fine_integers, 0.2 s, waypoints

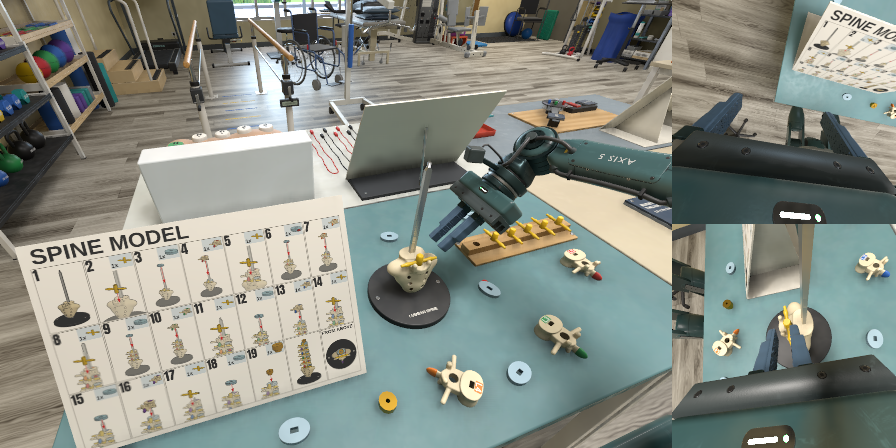R 459 -339 157, 0 70 -71, 100 0 0, 18. L 361 298 380, 0 0 -100, 0 -100 0, 110. Base. Head -18 38. Camera 111 -27 526, 75 -24 -62, -31 -95 0
45917,-33928,15682,-17603,-17672,-7261,1775,36105,29840,38025,-31412,-1,-2,11000,0,0,0,-3158,6628

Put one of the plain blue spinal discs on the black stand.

45952,-33936,15764,-17606,-17678,-7261,1775,36110,29849,37996,-31415,-6,3,11000,-14,-2,0,-3158,6628
